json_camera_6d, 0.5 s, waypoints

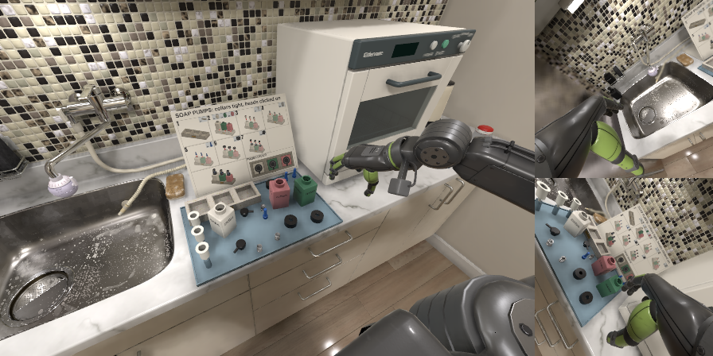R 216 13 550, 8 57 82, -77 -49 41, 78, tips 15 0 124, 24 94 125, 6 93 125, -10 40 66, -21 39 60. L -532 88 103, 0 75 66, 47 58 -67, 96, tips 15 12 123, 21 -106 124, 4 -106 125, -13 -107 122, -28 -104 102. Base. Head -28 41. Camera 1404, 0 -75 -66
{"right": {"position": [0.216, 0.013, 0.550], "rotation": [-0.639, 0.660, -0.395, -0.765, -0.492, 0.415], "gripper": 0.078, "thumb": [0.015, 0.000, 0.124], "index": [0.024, 0.094, 0.125], "middle": [0.006, 0.093, 0.125], "ring": [-0.010, 0.040, 0.066], "little": [-0.021, 0.039, 0.060]}, "left": {"position": [-0.532, 0.088, 0.103], "rotation": [0.883, -0.308, 0.355, 0.470, 0.579, -0.666], "gripper": 0.096, "thumb": [0.015, 0.012, 0.123], "index": [0.021, -0.106, 0.124], "middle": [0.004, -0.106, 0.125], "ring": [-0.013, -0.107, 0.122], "little": [-0.028, -0.104, 0.102]}, "base": [0.000, 0.000, 0.000], "head": [-0.489, 0.717]}

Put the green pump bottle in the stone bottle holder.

{"right": {"position": [0.201, 0.002, 0.563], "rotation": [-0.675, 0.625, -0.393, -0.734, -0.511, 0.448], "gripper": 0.054, "thumb": [0.015, 0.012, 0.124], "index": [0.024, 0.083, 0.125], "middle": [0.006, 0.081, 0.125], "ring": [-0.010, 0.041, 0.066], "little": [-0.021, 0.039, 0.060]}, "left": {"position": [-0.534, 0.089, 0.104], "rotation": [0.883, -0.310, 0.353, 0.470, 0.578, -0.667], "gripper": 0.096, "thumb": [0.015, 0.012, 0.123], "index": [0.021, -0.106, 0.124], "middle": [0.004, -0.106, 0.125], "ring": [-0.013, -0.107, 0.122], "little": [-0.028, -0.104, 0.102]}, "base": [0.000, 0.000, 0.000], "head": [-0.489, 0.717]}
